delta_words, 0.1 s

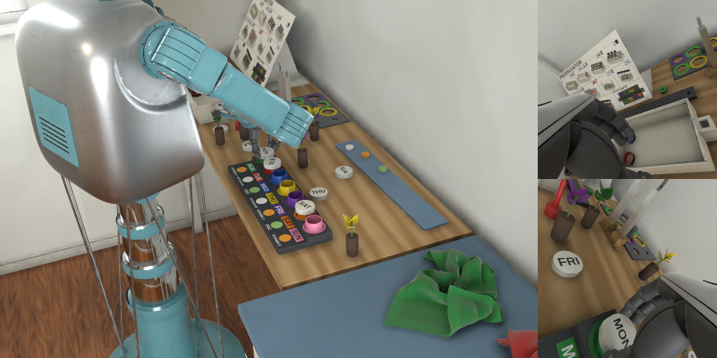R -84 923 1681, 0 100 0, 65 0 76, 43, tips 15 17 125, 22 75 125, 4 75 125. L -352 740 2037, 0 100 0, -66 0 -75, 47, tips 15 -16 125, 21 -78 126, 4 -78 126. Base. Camera 983, -4 52 85, 100 8 0

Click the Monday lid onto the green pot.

R up 1 close 13i500500500m500500500 L close 1t500501500i500500500m500500500 B500500500
